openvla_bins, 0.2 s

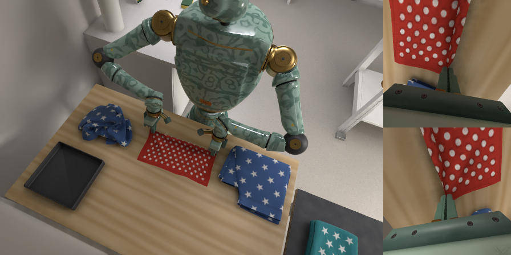R -193 13 1212, -13 66 74, -37 66 -65, 2. L 105 122 1168, -12 65 75, 36 -67 65, 2. Base. Camera 1090, 5 -50 -86

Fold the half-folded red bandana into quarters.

131 123 135 128 128 128 11 131 124 134 128 128 128 11 128 128 128
